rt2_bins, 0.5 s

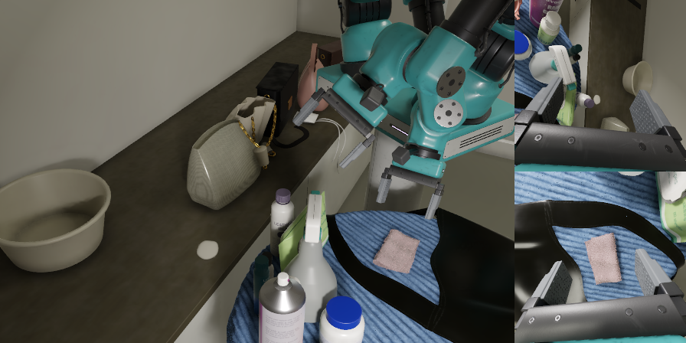R 346 330 286, 45 23 -86, 45 -89 0, 89. L 552 303 485, 71 -12 -69, 36 -78 50, 94. Camera 1018 867 903, -43 -71 -55, -86 52 0

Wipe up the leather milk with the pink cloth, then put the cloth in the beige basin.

0 131 130 91 128 128 128 138 128 128 128 128 128 128 0
